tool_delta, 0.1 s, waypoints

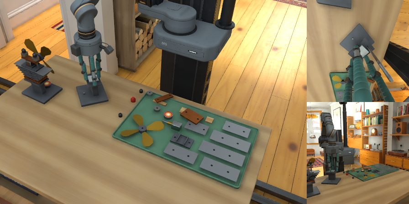R -224 797 1021, 0 100 0, -33 0 94, 45. Base. Camera 899, 2 67 74, 100 -3 0

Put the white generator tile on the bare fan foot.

R500500502500500500498 B500500500
